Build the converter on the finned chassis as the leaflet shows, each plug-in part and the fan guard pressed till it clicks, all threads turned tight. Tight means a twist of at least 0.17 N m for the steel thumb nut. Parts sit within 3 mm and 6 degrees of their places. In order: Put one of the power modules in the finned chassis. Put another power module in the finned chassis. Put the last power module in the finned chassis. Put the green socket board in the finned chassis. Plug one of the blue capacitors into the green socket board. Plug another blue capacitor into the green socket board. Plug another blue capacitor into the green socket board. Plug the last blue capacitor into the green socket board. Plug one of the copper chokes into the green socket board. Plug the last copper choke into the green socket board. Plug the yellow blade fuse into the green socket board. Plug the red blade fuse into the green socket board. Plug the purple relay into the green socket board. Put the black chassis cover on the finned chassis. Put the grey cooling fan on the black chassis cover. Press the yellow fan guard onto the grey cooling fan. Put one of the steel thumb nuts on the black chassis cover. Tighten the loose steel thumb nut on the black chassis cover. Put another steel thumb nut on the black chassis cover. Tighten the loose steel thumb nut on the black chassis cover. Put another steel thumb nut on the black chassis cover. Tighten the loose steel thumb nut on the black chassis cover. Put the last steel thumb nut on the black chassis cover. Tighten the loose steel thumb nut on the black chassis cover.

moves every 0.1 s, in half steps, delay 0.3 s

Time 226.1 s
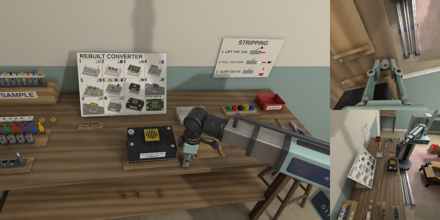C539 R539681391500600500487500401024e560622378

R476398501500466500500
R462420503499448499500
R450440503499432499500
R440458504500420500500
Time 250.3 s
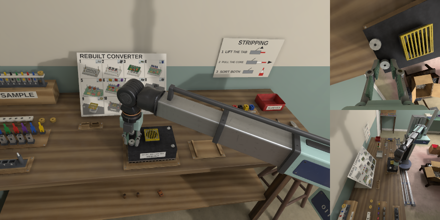C539 R483660395500600500600500491029e506604385

R500500500500432500471
hold
hold
hold
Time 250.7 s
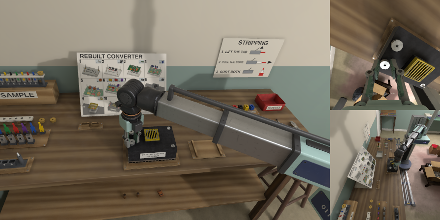C539 R483660395500600500579500562029e506604385

R500500500500508500500
R500500500500548500500
R500500500500596500500
R500500500500636500500
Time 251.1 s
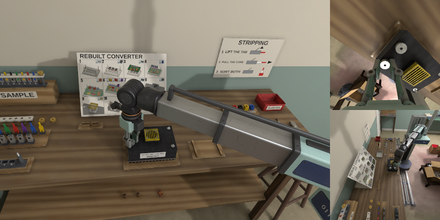C539 R483660395500600500565500576024e506604384

R500500500500654500500
R500500500500662500500
R500500500500664500500
R500500500500666500500
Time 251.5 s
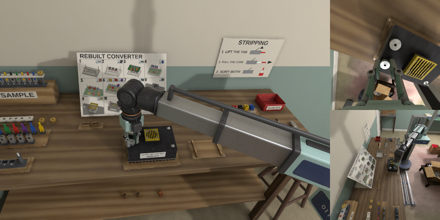C539 R483660395500600500589500546024e506604385

R500500500500666500500
R500500500500666500500
R500500500500664500500
R500500500500664500500
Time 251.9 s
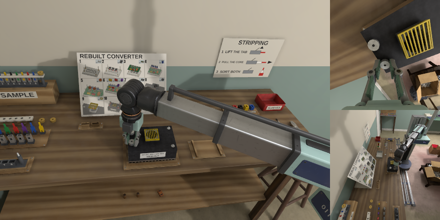C539 R483660395500600500596500472024e506604385

R500500500500664500500
R500500500500666500500
R500500500500666500500
R500500500500666500500
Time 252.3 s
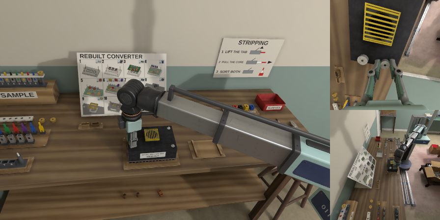C539 R483660395500600500529500404024e506604384

R500500500500666500500
R500500500500664500500
R500500500500664500500
R500500500500664500500
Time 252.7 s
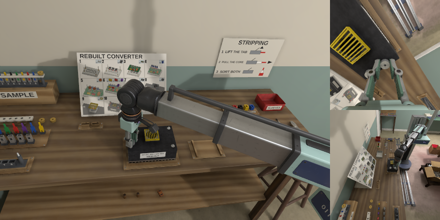C539 R483660395500600500444500417024e506604384

R500500500500666500500
R500500500500666500500
R500500500500666500500
R500500500500666500500
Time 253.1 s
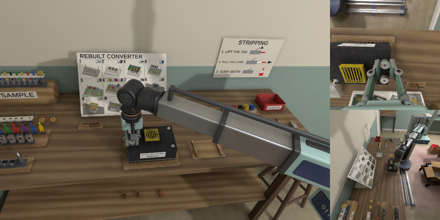C539 R483660395500600500400500491024e506604384

R500500500500666500500
R500500500500664500500
R500498500500656500500
R500498500500616500500
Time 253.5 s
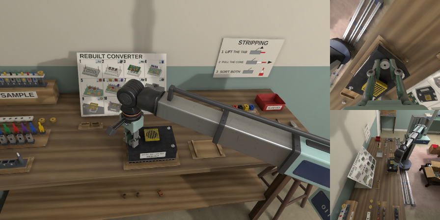C539 R483660395500600500423500563024e506604384

R500498500500568500500
R500498500500530500500
hold
hold
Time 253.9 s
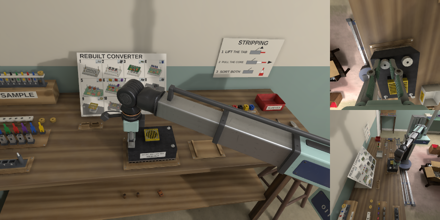C539 R483660395500600500505500600024e506604384

hold
R500498500500500500510
R500498500500500500505
hold
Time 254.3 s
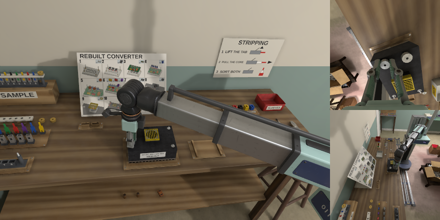C539 R483660395500600500518500598024e506604384

hold
R500502500500492500500
R501502501500452500500
R501500501500404500500
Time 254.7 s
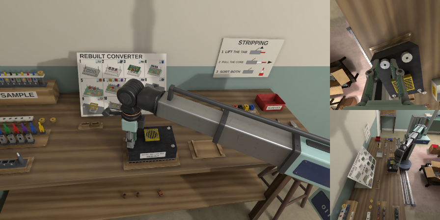C539 R483660395500600500518500598029e505604384

R500500500500366500500
R500500500500348500500
R500500500500340500500
R500500500500338500500
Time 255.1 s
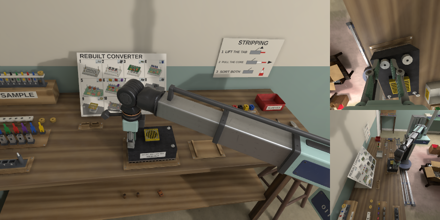C539 R483660395500600500499500600029e506604385

R500500500500338500500
R500500500500338500500
R500500500500338500500
R500500500500338500500
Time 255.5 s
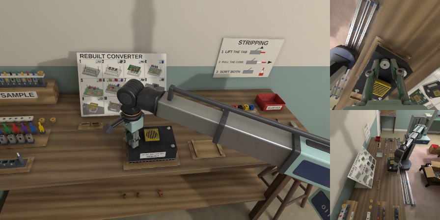C539 R483660395500600500425500567029e506604384

R500500500500338500500
R500500500500336500500
R500500500500336500500
R500500500500336500500
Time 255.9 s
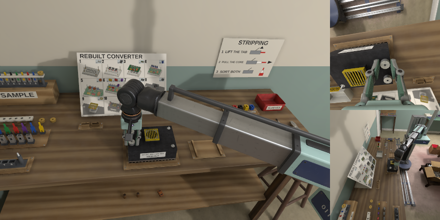C539 R483660395500600500400500497029e506604384

R500500500500338500500
R500500500500338500500
R500500500500338500500
R500500500500338500500
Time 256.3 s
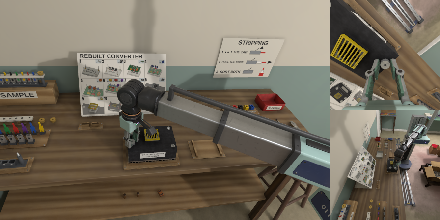C539 R483660395500600500448500415029e506604384

R500500500500338500500
R500500500500338500500
R500500500500338500500
R500500500500336500500
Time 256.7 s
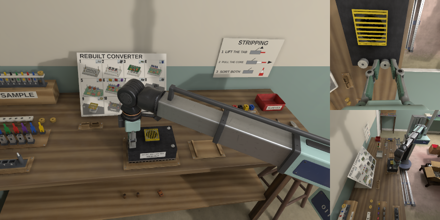C539 R483660395500600500531500405029e506604385

R500500500500336500500
R500500500501344501500
R500500500501386501500
R500500500500434500471
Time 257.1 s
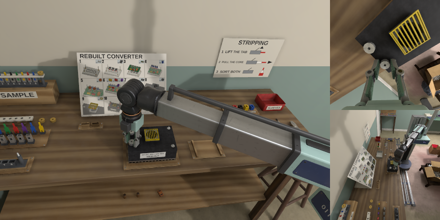C539 R483660395500600499593500463029e506604385

R500500500500472500500
hold
hold
R500500500500508500500
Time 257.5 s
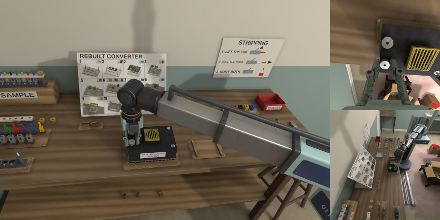C539 R483660395500600500595500530027e506604385

R500500500500550500500
R500500500500598500500
R500500500500636500500
R500500500500654500500
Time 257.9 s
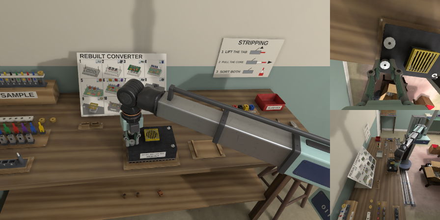C539 R483660395500600500594500533024e506604385

R500500500500660500500
R500500500500664500500
R500500500500664500500
R500500500500666500500
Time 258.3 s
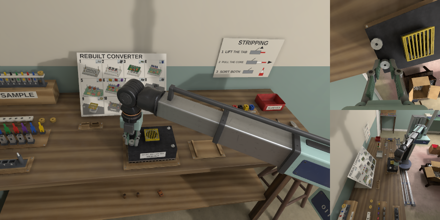C539 R483660395500600500597500475024e506604385

R500500500500664500500
R500500500500666500500
R500500500500664500500
R500500500500666500500
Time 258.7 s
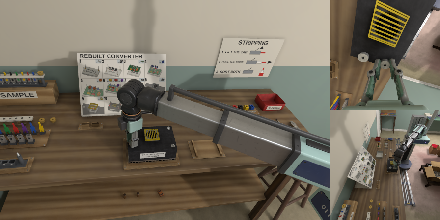C539 R483660395500600500542500409024e506604384

R500500500500666500500
R500500500500666500500
R500500500500666500500
R500500500500666500500
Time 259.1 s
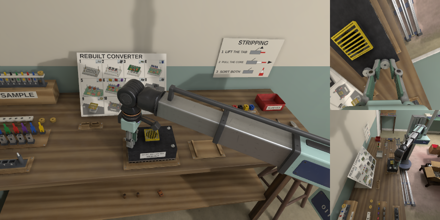C539 R483660395500600500467500406024e506604384

R501500501500666500500
R501500501500668500500
R501500501500670500500
R500500500500668500500
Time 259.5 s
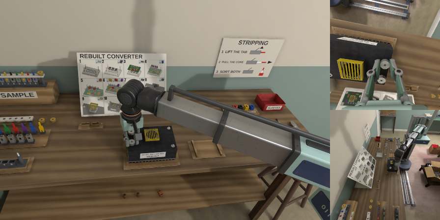C539 R483660395500600500403500475024e506604384

R500500500500668500500
R500500500500660500500
R500500500500618500500
R500500500500572500500
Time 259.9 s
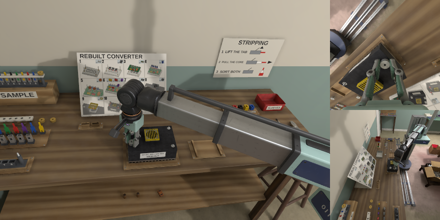C539 R483660395500600500420500559025e506604384

hold
hold
hold
hold
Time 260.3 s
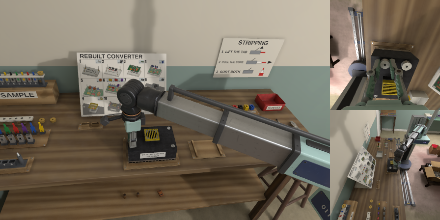C539 R483660395500600500477500597024e506604385

R500500500500502500510
R500500500500502500506
hold
hold
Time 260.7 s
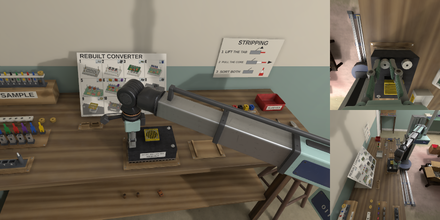C539 R483660395500600500481500598023e506604384

hold
hold
hold
hold
R500496500
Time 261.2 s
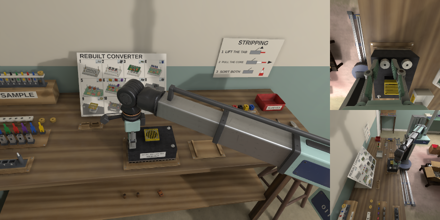C539 R483660395500600500481500598033e506604384

R501474501500498500500
R507450504500494500500
R524432513500478500500
R543428525500462500500
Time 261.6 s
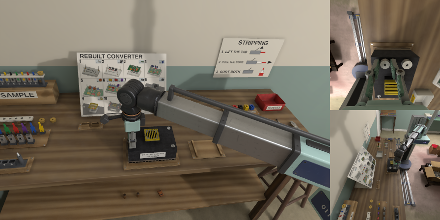C539 R483660395500600500482500598029e506604384

R567446538500440500500
R585470549500426500500
R596494554500416500500
R602508557500412500503
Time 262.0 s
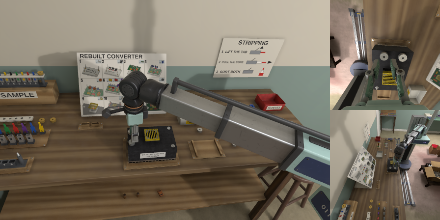C539 R486651396500600500473500596029e508596386

R603516559500408500500
R605518557500408500504
R606520559500408500500
R606520559501408499500
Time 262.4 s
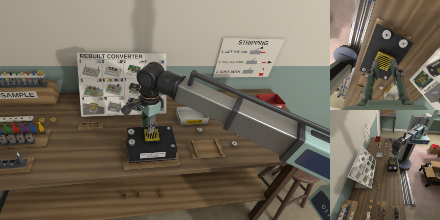C539 R498648403500600500441500581029e521594392

R606520559501408499500
R606520559501408499500
R608518560500408500500
R606518562500408500503
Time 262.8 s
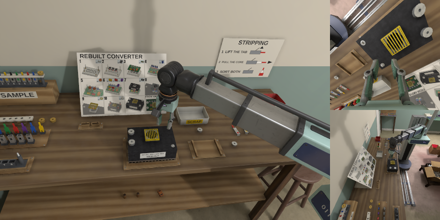C539 R516651413500600500407500537033e537596400

R606520562500408500500
R608522560501408499500
R608526560501408499500
R606532559501412499500
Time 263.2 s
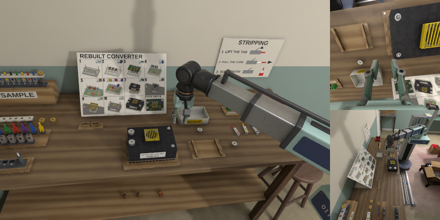C539 R531654422500600500400500495033e552599407

R595552553501420499500
R580572546500434500500
R554582531500454500500
R532576516500474500500
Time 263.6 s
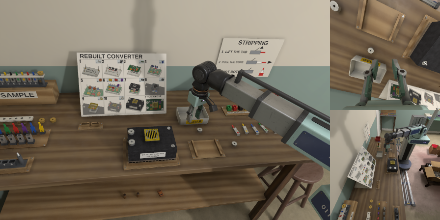C539 R547657431500600500415500448036e567602414

R514554506501488499500
hold
hold
hold
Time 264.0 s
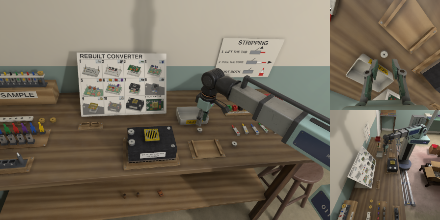C539 R560670438499600500438499422036e576612419

hold
R500518500
R500538497
R500550497
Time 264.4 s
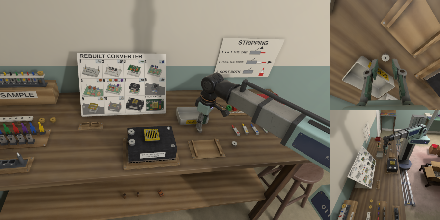C539 R560673438500600500440500420036e576615419

R500550497
R501536499
R500520500
hold
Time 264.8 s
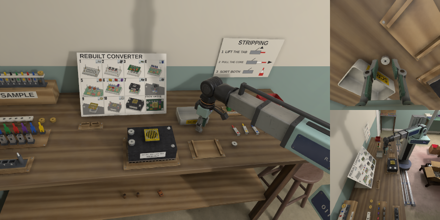C539 R560678438500600500440500420036e576619419

hold
R500502500500500500464
R500500500
hold
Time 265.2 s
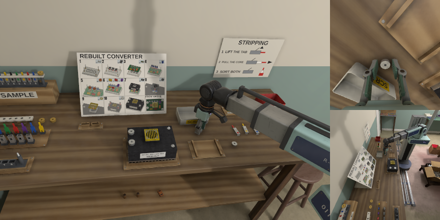C539 R560682438500600500439500420036e576623419

hold
hold
hold
R490492496500482500500
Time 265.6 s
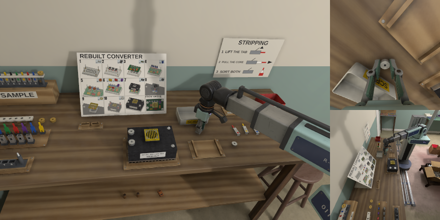C539 R560682438500600500439500420024e576623419

R480484491500460500500
R469474485500438500500
R464468482500424500500
R459466481500414500500
R458464479499410501500
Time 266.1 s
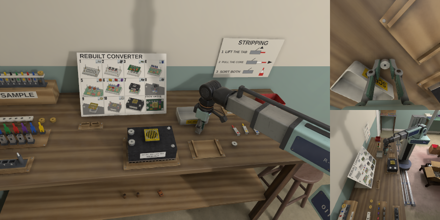C539 R560681438500600500443500418024e575622418

R455464479499410501500
R455462479500410500500
R455462479500410500500
R455462479500408500500
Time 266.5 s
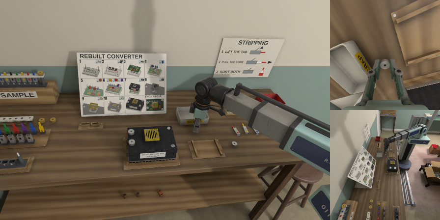C539 R553676435500600500486500401024e570618416

R457464478500408500500
R457464481500408500500
R455462479500408500500
R455462479500410500500
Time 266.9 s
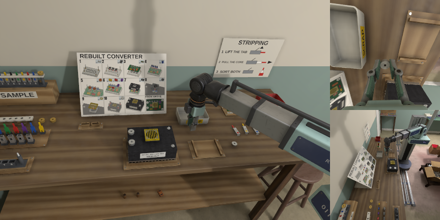C539 R547671432500600500528500404024e564613414

R455464479500410500500
R457464478500410500500
R458462479500408500500
R458462479500408500500
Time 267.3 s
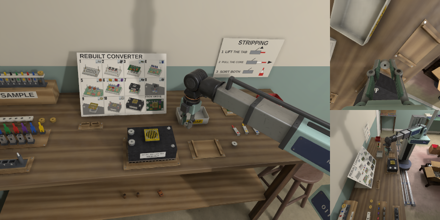C539 R540664428500600500575500433024e558608411

R455462479500408500500
R455462479500408500500
R455462479500408500500
R455466479500410500500
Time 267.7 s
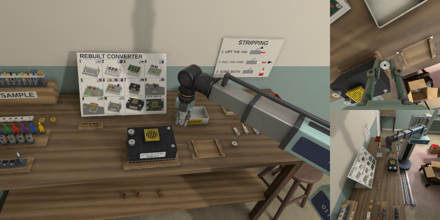C539 R533659425500600500597500477024e552603408

R457476481500414500500
R461488482500422500500
R469510485500440500500
R482528490500458500500
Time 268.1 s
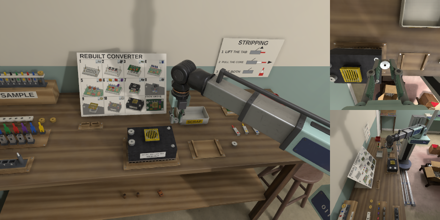C539 R526653422500600500597500526024e545598406

R490530496
hold
R499508499499496501500
hold
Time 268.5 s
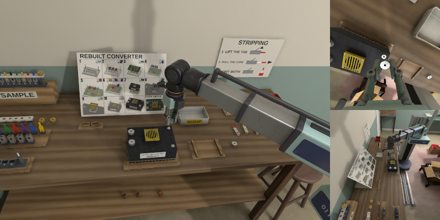C539 R520653419500600501581499558024e540598404

R500502500
hold
hold
R500500500
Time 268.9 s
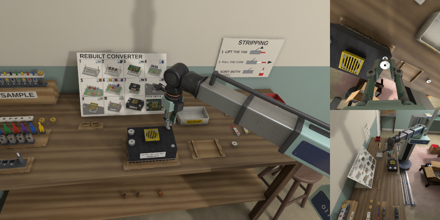C539 R520655419500600500578500562024e540600404

R500504500
R500514500501500499500
R500520500
R500520500
R500518500
